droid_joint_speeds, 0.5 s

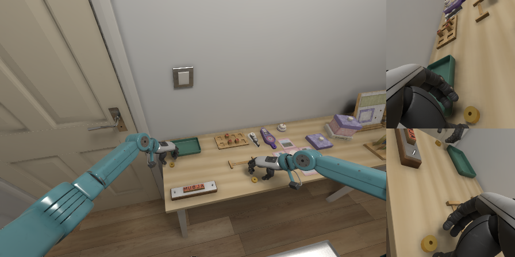R joints 14 67 -43 93 85 -30 -35, 392 -368 46, 0 0 -100, 77 64 0, 37, tips 15 21 124, 24 73 125, 6 73 125. L joints 50 4 -54 45 63 -47 -39, 549 13 46, 0 0 -100, -50 87 0, 38, tips 15 -20 124, 24 -73 125, 6 -73 125. Torso joints 429. Base. Head -11 44. Camera 113 -16 669, 70 -14 -70, -20 -98 0

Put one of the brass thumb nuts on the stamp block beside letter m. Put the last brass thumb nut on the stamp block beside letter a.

[-0.04, -0.13, -0.04, -0.12, -0.04, 0.07, -0.08, 0.70, 0.000, 0.016, -0.002, 0.000, -0.007, 0.000, 0.000, -0.007, 0.000, -0.05, -0.11, 0.02, -0.23, 0.04, 0.14, -0.18, 0.71, 0.000, -0.019, -0.002, 0.000, 0.009, -0.002, 0.000, 0.009, -0.002, 0.000, 0.000, 0.000, 0.000, 0.00, 0.00]
